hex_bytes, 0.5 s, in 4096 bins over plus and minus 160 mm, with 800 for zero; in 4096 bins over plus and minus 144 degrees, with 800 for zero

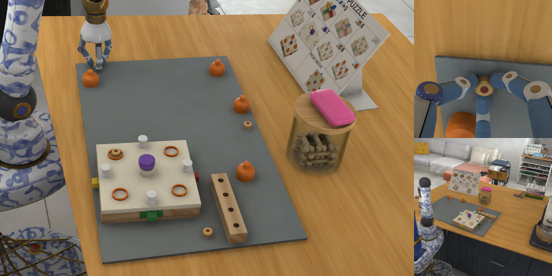R -236 1125 1663, 0 100 0, 98 0 -21, 20, tips 0 -16 147, 16 9 147, -16 9 147. Base. Camera 1152, 6 64 77, 100 -9 0

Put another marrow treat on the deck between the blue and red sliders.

7DF816711800800800FAF80081D7E67E27F27F581B7F77F3800800800
